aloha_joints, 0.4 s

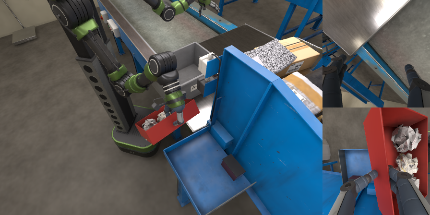R joints 19 24 115 159 94 8, 556 -454 292, 2 -19 -98, -76 64 -14, 0, tips 0 -4 143, 12 9 147, -12 9 147. L joints 41 36 75 -29 -112 -45, 531 685 179, 33 34 -88, -94 6 -33, 126, tips 0 75 145, 12 -74 147, -12 -74 147. Torso joints 769. Camera 677 -814 888, -26 55 -79, 95 30 -10
[0.717, 0.624, 1.311, -0.515, -1.953, -0.783, 1.00, 0.000, 0.075, 0.145, 0.012, -0.074, 0.147, -0.012, -0.074, 0.147, 0.336, 0.419, 2.008, 2.769, 1.640, 0.145, 0.00, 0.000, -0.004, 0.143, 0.012, 0.009, 0.147, -0.012, 0.009, 0.147, 0.769]

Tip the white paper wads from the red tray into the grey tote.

[0.717, 0.624, 1.309, -0.515, -1.953, -0.783, 1.00, 0.000, 0.075, 0.145, 0.012, -0.074, 0.147, -0.012, -0.074, 0.147, 0.209, 0.293, 2.391, 2.732, 1.890, 0.070, 0.00, 0.000, 0.016, 0.132, 0.012, -0.018, 0.130, -0.012, -0.017, 0.133, 0.769]
